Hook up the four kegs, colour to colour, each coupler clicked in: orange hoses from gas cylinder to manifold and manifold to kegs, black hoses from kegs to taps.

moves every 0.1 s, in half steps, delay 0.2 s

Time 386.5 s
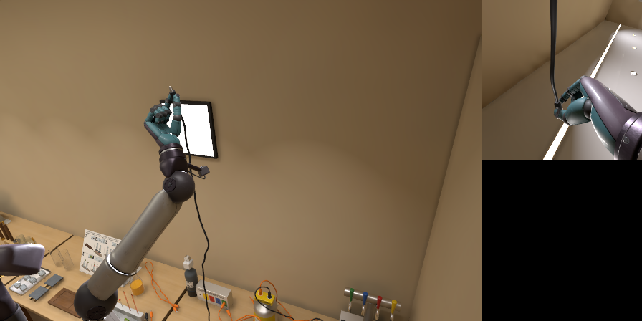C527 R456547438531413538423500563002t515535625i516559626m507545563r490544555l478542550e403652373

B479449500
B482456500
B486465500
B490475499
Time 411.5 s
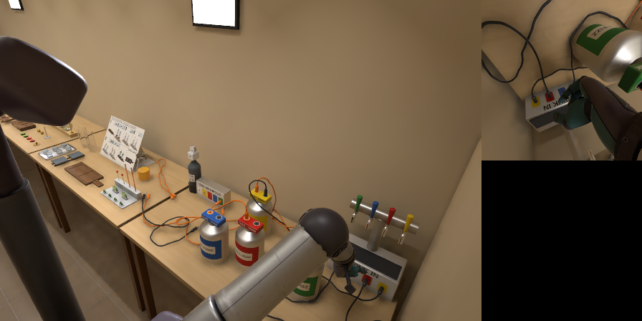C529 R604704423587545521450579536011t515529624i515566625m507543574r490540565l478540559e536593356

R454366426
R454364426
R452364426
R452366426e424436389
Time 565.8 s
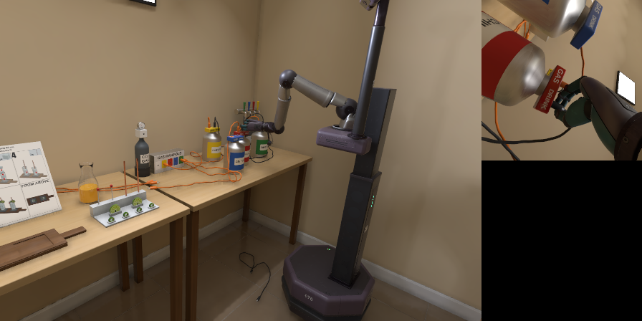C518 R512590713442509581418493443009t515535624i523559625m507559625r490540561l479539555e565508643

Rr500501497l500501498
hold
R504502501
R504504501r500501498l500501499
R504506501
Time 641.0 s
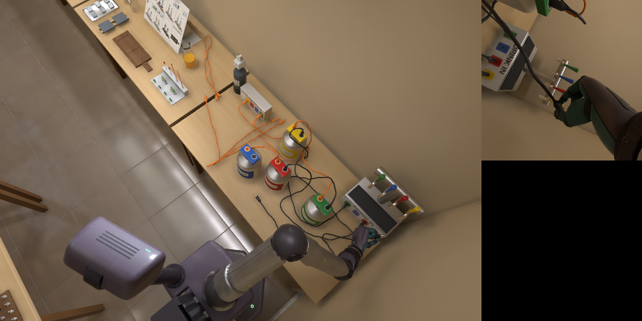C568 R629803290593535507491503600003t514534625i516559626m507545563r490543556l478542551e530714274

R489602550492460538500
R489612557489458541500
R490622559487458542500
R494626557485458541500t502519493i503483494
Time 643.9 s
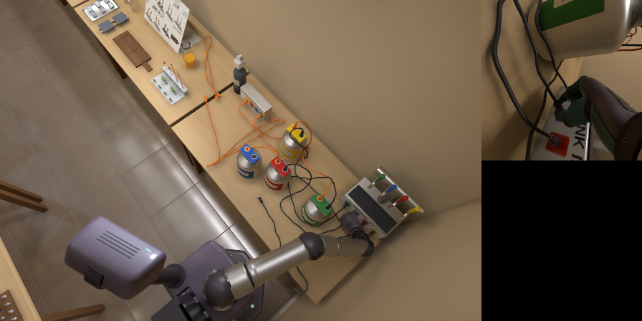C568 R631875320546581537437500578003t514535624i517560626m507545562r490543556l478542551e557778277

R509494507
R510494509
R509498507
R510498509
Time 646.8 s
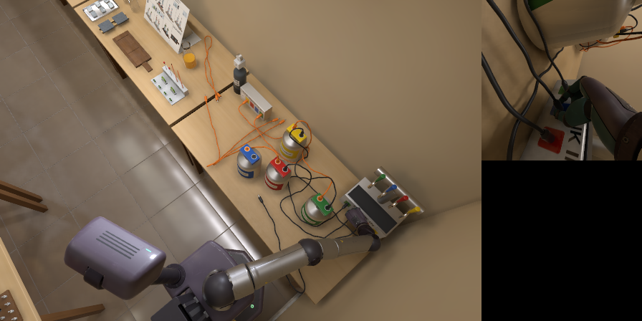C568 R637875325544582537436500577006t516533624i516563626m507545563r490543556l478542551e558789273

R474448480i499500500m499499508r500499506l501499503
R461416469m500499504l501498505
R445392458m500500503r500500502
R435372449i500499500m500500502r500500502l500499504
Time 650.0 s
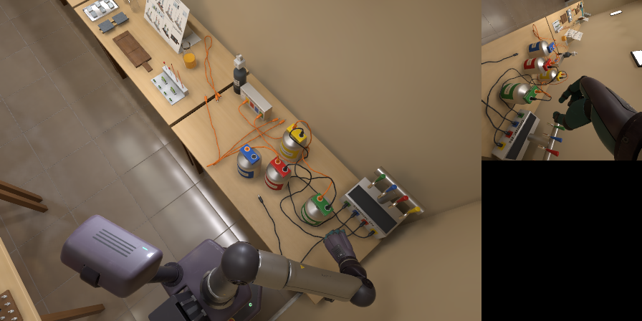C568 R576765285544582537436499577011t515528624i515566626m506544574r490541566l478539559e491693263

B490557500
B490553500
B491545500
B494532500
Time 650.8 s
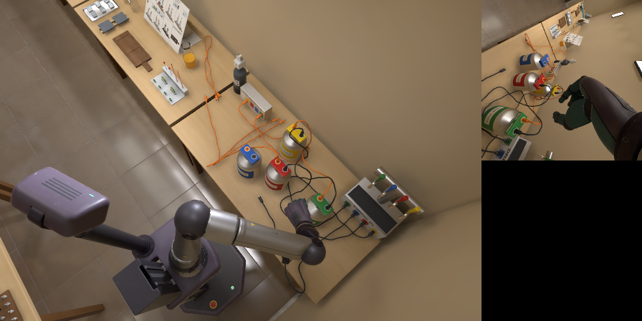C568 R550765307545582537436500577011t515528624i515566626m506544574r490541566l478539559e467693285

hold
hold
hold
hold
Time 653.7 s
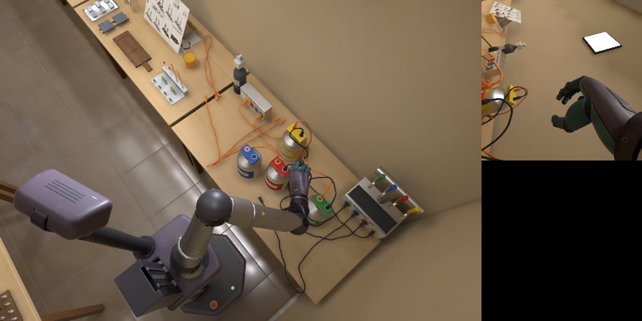C568 R556776351549559564467444576030t515522624i523568626m506567625r490541566l478539559e477699295

R511602521516552539500t500504499i500497499m500498499
R506612508511552541500t501516496i499493498m500493498r500500498l501500498e522536552
R498620496505552542500t500504500i500501500m500500501r500499500l501500500
R490626487499550544500t501507498i500497499m500497499r500500499
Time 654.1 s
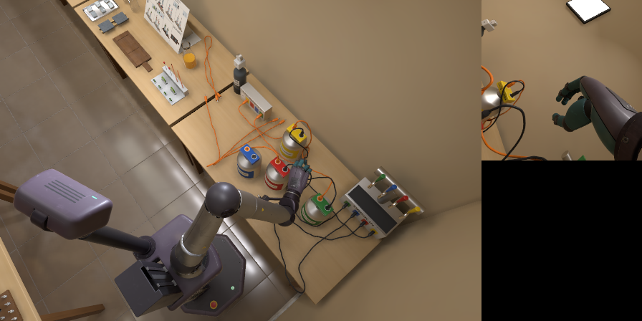C568 R559790357554562558502431572023t515526624i523564625m506565625r490541566l478539559e483705302

R481630480495548544500t499494502i501505501m500504501r500500501
R471632473491544545500l500500501
R463632468486540545500
R455630465485538546500
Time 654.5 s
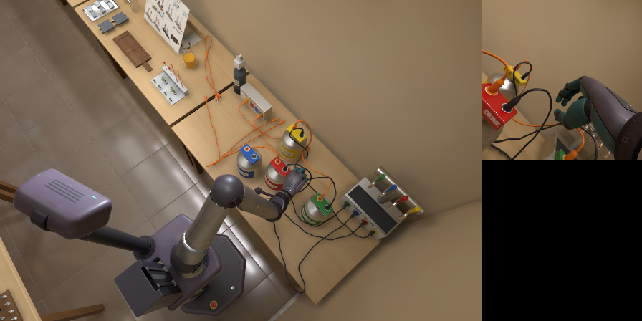C568 R558811355551575543538436567016t515532623i523563624m506563624r490540566l479539559e486710310

R446628464484534544500
R439626463482532545500
R430626462480530545500
R425622460480526545500e503542542
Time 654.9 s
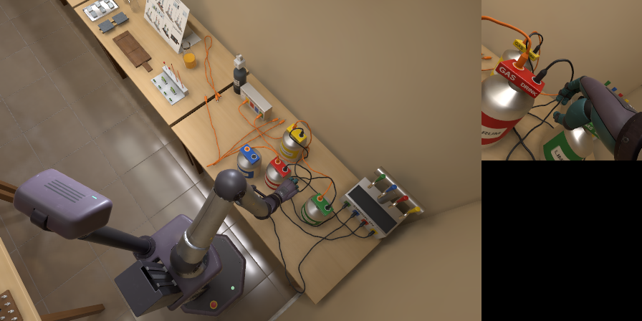C568 R549836348535590526568457559021t515529624i524565625m506565625r490540566l479539560e488718318

R419620463479524543500e503546544
R416620466479522543500e507552543
R421616473481518538500
R431608481484514533500
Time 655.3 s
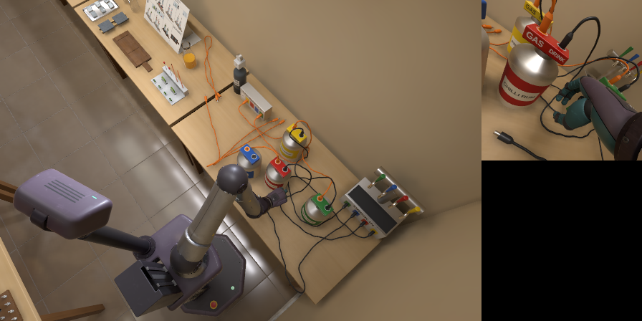C568 R537854343517598513582479553021t515529624i524565625m506565625r490540566l479539560e489723323

R448590489488508523500
R464572498491504515500
R480548500
hold
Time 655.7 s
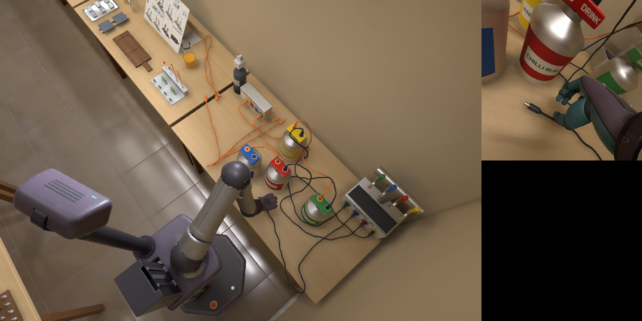C568 R525873340499600503588499547021t515529624i524565625m506565625r490540566l479539560e491735330

hold
hold
hold
hold
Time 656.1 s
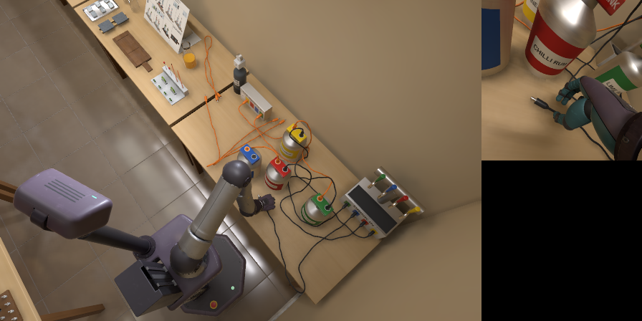C568 R524876340498600502588501547021t515529624i524565625m506565625r490540566l479539560e492738332

hold
R501498497
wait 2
R495506509
R489514520501502502500
R484522529
R482526529
R485528521
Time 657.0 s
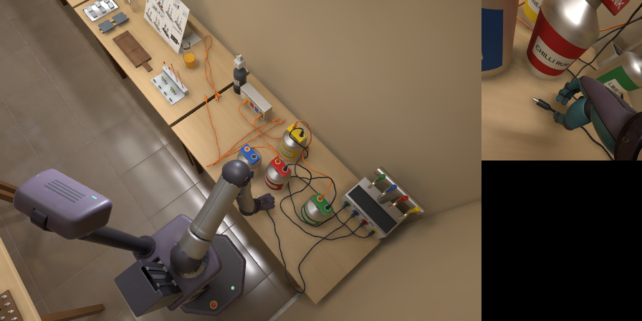C568 R523877342498600502588501547021t515529624i524565625m506565625r490540566l479539560e491738333

R490530513
R496526506502500499500
R498524501
R499518498
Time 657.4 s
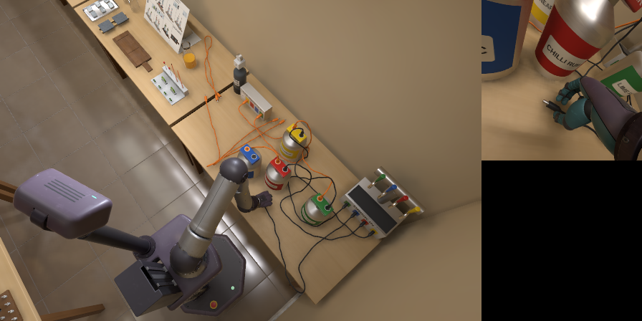C568 R521882346497600502589501546021t515529624i524565625m506565625r490540566l479539560e489743336

R499514498
hold
Rm500501501
hold
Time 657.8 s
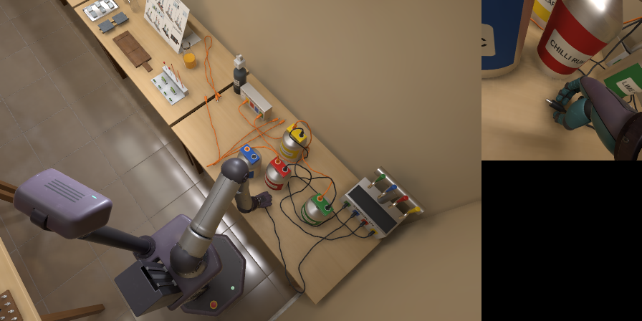C568 R521885346498600503589501546021t515529624i524565625m506564624r490540566l479539560e490746338

Rt500499501i500500501
Rt501500501i500501501
Rt501505499i500499500m500499500r500500499l500500499
R498504496t502514496i499494498m500494498r500500497l500500498
R498502496t503524492i498489497m500489496l501500497
R498500496t503525490i498486496m499488495r500500497
Rt502522491i498487496m499488495r500500497l501501497
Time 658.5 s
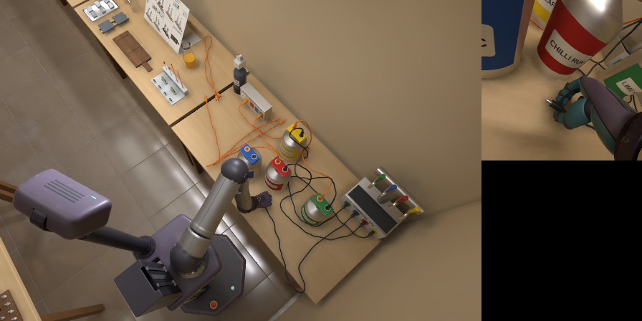C568 R521885346498600503589500546015t515533623i524564625m506563624r490540565l479539559e490747338

Rt502522491i498486495m499488495r500500497
Rm500488495r500500497l500500498
Rt502523490r500500497l500500498
Rl500500498
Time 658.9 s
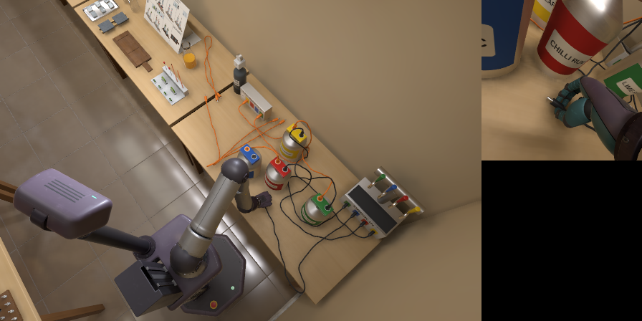C568 R521885346498600503589501546010t516537623i523562625m505561624r490540561l479540555e490747338

Rr500501497l500501498
hold
hold
R499472498r499501499l500501499
R497440499
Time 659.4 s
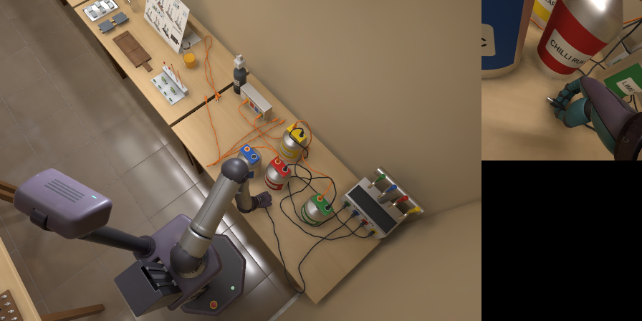C568 R521885346497600503589501546010t516537623i523562625m506561624r491541557l479541552e490747338

R496398502499498498500
R493370505495494498500t501523490r500501499
R489348509489484494500
R483340516481472491500
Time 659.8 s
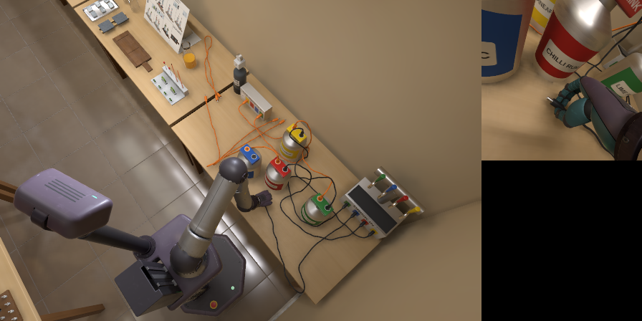C568 R521875346498600503588501547010t516537623i523562625m506561624r490542557l478542551e485734334

R477338518474460485500
R473344522470452480500
R468352527468446475500
R466364527468442470500
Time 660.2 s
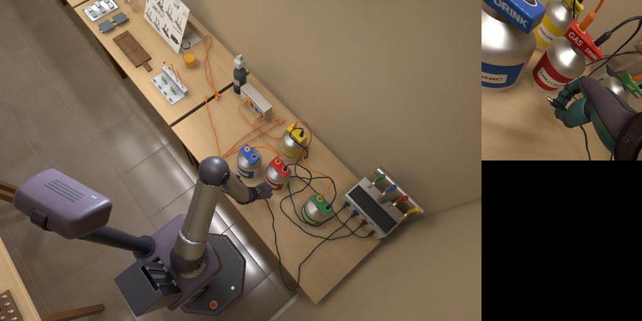C568 R519853348503600494582501557010t515537623i523562625m506561624r490542556l478542551e471717327

R462376529468438466500
R462390527470436460500
R462406527473434457500
R462418527478434453500
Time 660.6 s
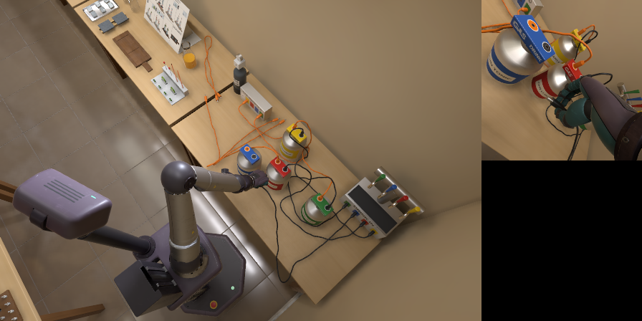C568 R514828353526594479557503582010t515537623i523562625m506561624r490542556l478542551e442703315

R462432527482432451500
R461444525486432447500
R461458525491432447500e421518488
R464468524496432445500t501520491i499489496r500501500e432526503
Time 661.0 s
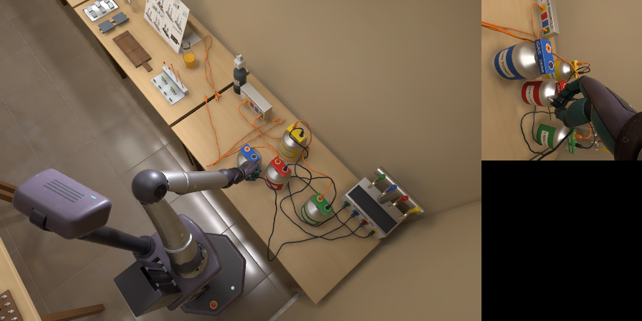C568 R510815358552583482528504596010t515537623i523562625m506561624r490542556l478542551e429702310

R467480525502432447500t501519493i499490497m500490496l500500499e445534523
R471490523506432448500t501520491i499489496m499489495e459546548
R476500525512432447500t502523490i499488496m499487494e471568580
R479510526518430449500e488592609
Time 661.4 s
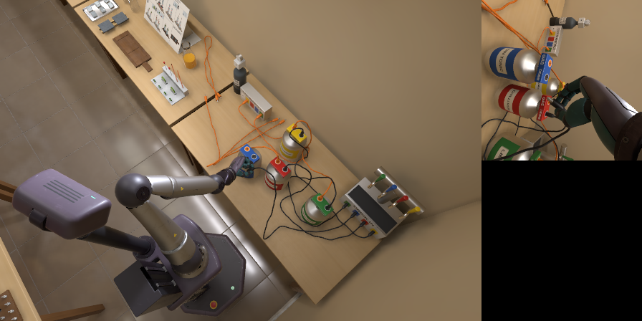C568 R505808363578563504491505599010t515536623i523562625m506561624r490543556l478542551e418705309

R484522529522430449500t502524490i498487496m500486494
R492532532526430454500
R502544536530430457500
R515552541534432462500
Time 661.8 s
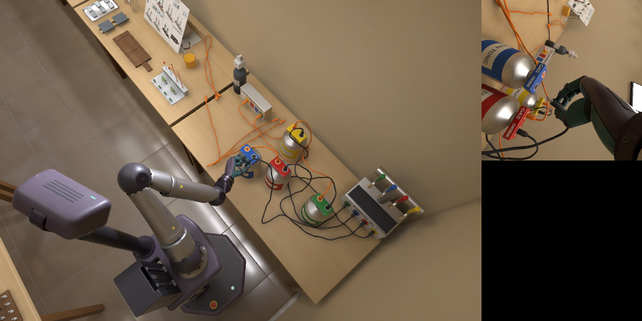C568 R501808369584537540455505589010t515536623i524562625m506560624r490543556l478542550e415718324

R531556548532442469500
R546552552527454478500
R551538550518472486500
R548524541510484493500t500521491i499489496m499489494
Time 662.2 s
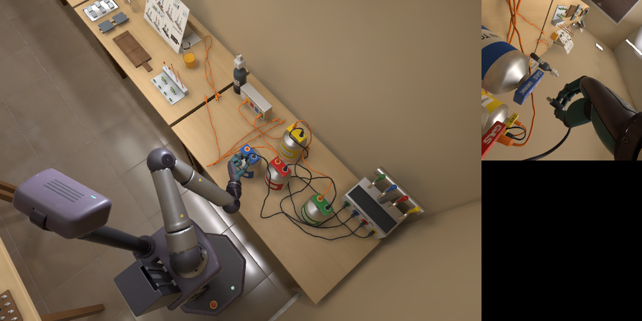C568 R502814378568509573427506568010t516536623i523561625m506560625r490543556l478542550e428745347

R532512525t500518494i499490497m499490496
R518504512t500520492i498489496m499489495
Rt500518493i498491497m500491496
Rt500517494
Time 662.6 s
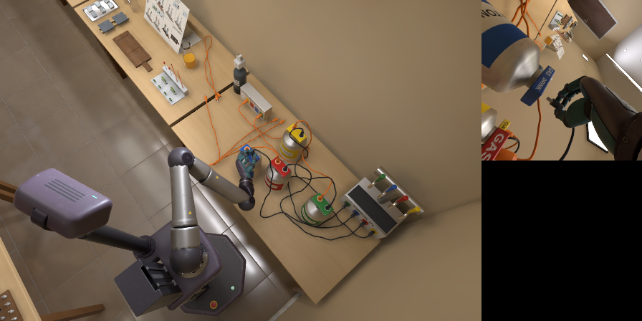C568 R509819386558500581419506558010t516536623i524561625m506560624r490543556l478542550e440758353

hold
hold
R501504497
R499510498
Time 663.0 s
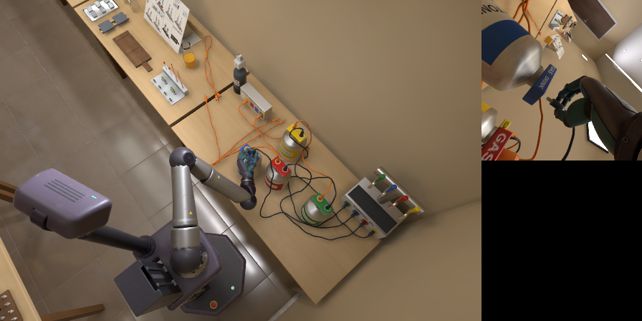C568 R510819386558499581419505558010t516536624i523561625m506560625r490543556l478542550e440758353

R499514498
R499514498
R499514498
R499516498
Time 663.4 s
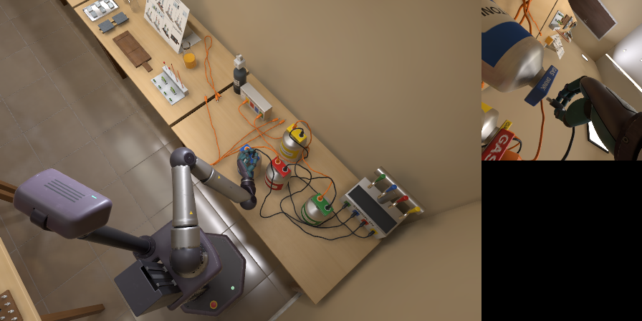C568 R510821387558499581419505558010t516536624i523561625m506560625r490543556l478542550e441759353

R499516498
R500514496
R500508496
hold
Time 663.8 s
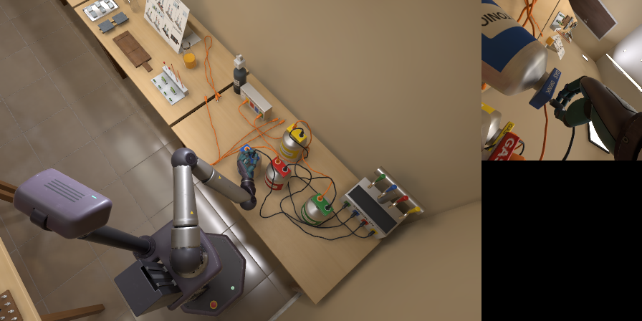C568 R510823387558500581419505558010t516536624i523561625m506560625r490543556l478542550e441761354

Rt500520492i499490497m499490496
Rt501523490i499489496m499488494
Rt502526489i498487496m500487494
Rt502525489
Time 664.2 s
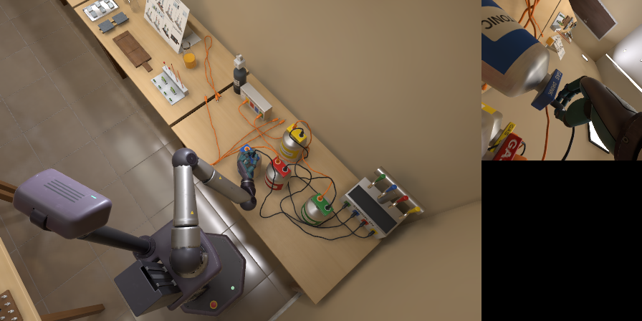C568 R510824387558499581419505558010t515536624i523561625m506560625r490543556l478542550e442762354

R500504496t503526488i498486495m500487494
R500508494
R500512494
R500514494t503526488
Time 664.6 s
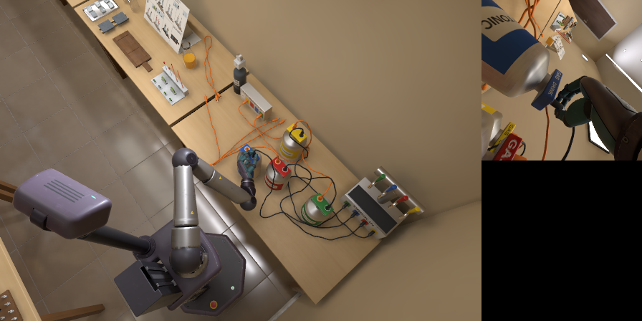C568 R510824387558499581419505558010t515536623i524561625m507560625r490543556l478542550e442762354

R500518494
R501520493
R502522495
R502524495
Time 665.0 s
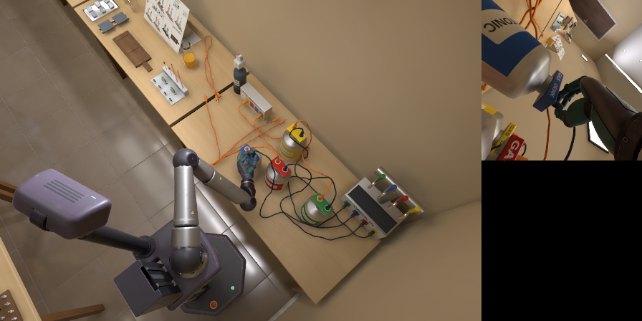C568 R509826386558499581419505558009t515536623i524561625m506560625r490543556l478542550e443763354

R500522496
R500524496
hold
hold
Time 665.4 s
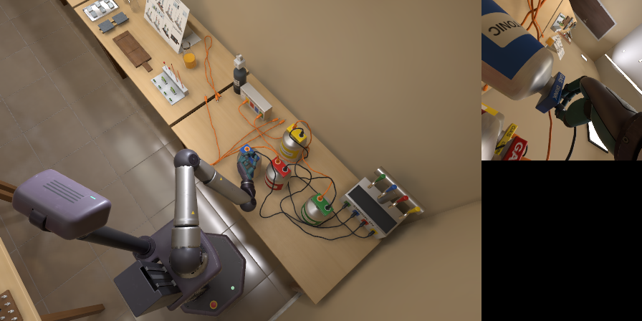C568 R509827386558498581419505558010t514536623i524561625m506561625r490543556l478542550e443765354

R502500499500500500500
hold
hold
hold
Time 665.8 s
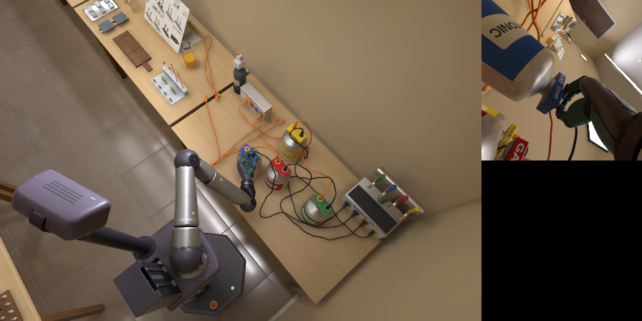C568 R509827386558498581419504558010t513536623i524561625m506561625r490543556l478542550e444765354

hold
R502500499t504521492i498490496m499490495
Rt501507498i499496499m500496499
R502498499t500499500i500501500m500501500
R502496499t500497500i500503500m500503500
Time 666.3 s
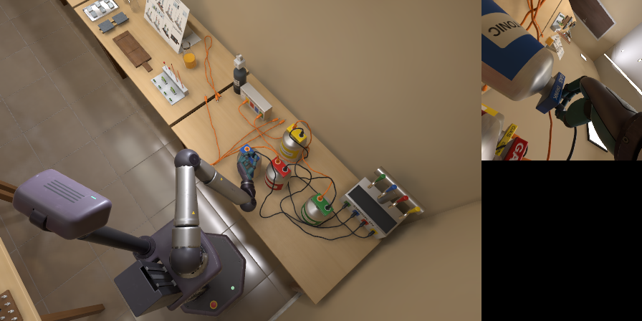C568 R509827386558498581419504558010t513536623i524561625m506561625r490543556l478542550e444765354

R502494499t500496500i500504500m500504500
R498490494
R484486478m500501500
R469476457t501498500r500498503l501498502
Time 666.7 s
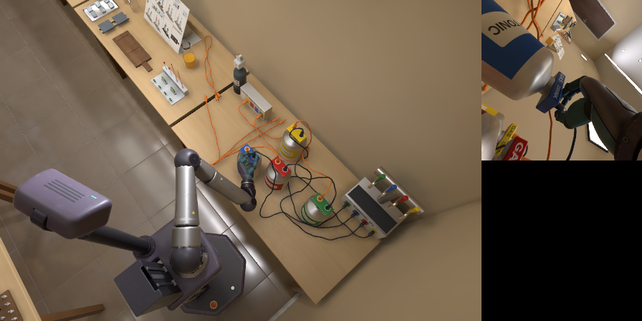C568 R510827386558498581419504558017t513532624i524564625m506564625r490543556l478542550e443764354

R452452442r500499503l501498505
R440422436t501498501m500501500r500498507l500499504
R438390446t501499501r500500504l500499506
R441370458r500499503
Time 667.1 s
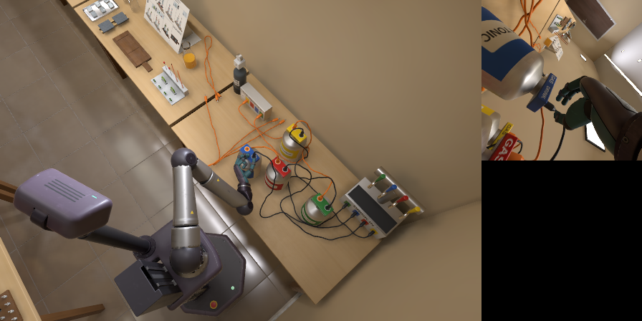C568 R504822380558498581419505558020t514530624i524566625m506564625r490542559l479540554e441762354

R447370468r500500502l501500504e416388444
R453382472l501500502e420400440
R461408475r500500502
R468432476r500500502
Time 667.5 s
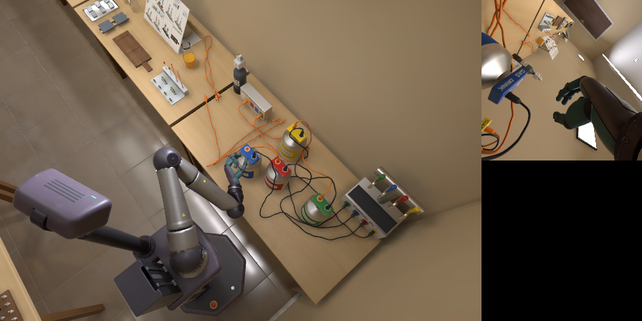C568 R494800373558498581419505558022t515529625i524566625m506565625r490541564l479539559e426742345

R480458484
R491478489r500499501
Rr500499501
hold
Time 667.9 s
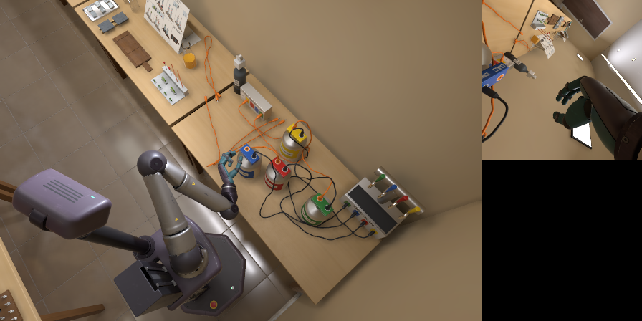C568 R490792371558498581419505558022t515529625i524566625m506565625r490541565l479539559e420734340

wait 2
B501504500
B504511500
B507519500
B510527500
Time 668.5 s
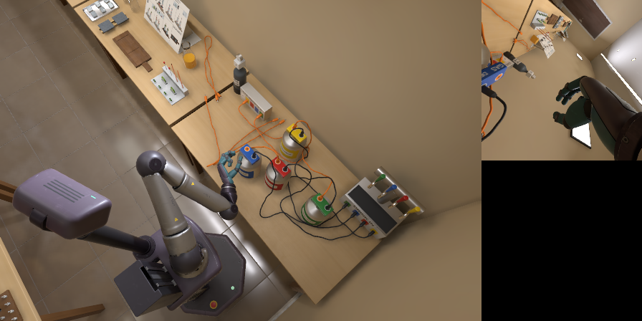C568 R490791371558498581419505558022t515529625i524566625m506565625r490540566l479539559e420734340

B512534500
B515541500
B517547500
B519553500
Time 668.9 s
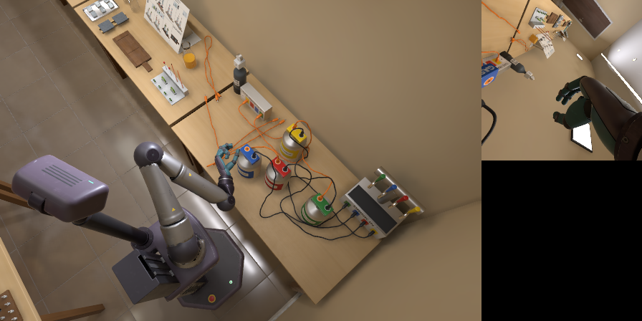C568 R485791384558498581419505558022t515529625i524566625m506565625r490540566l479539559e414734355

R500500500 B520557500
B522561500
B523564500
B524567500
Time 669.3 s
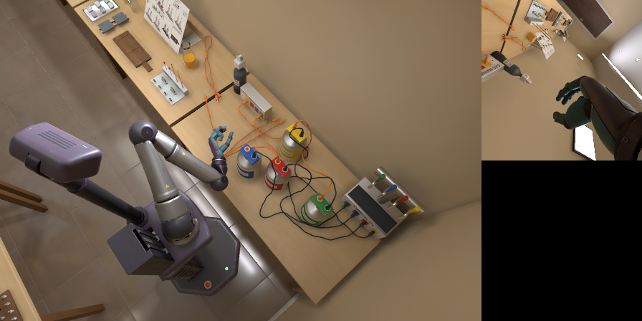C568 R478791403558498581419505558022t515529625i524566625m506565625r490540566l479539559e408734372

B524568500
B525569500
B524568500
B524566500
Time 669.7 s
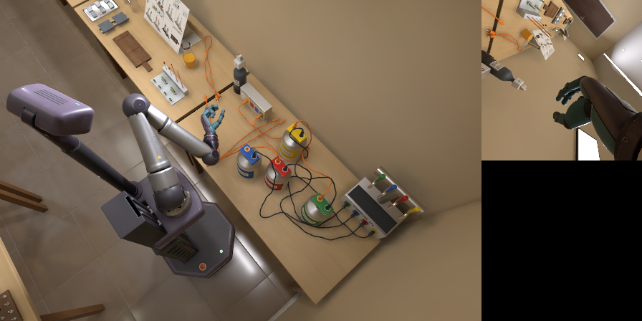C568 R469791431558498581419505558022t515529625i524566625m506565625r490540566l479539559e398734400

B523564501
B522561501
B520557500
B518552500
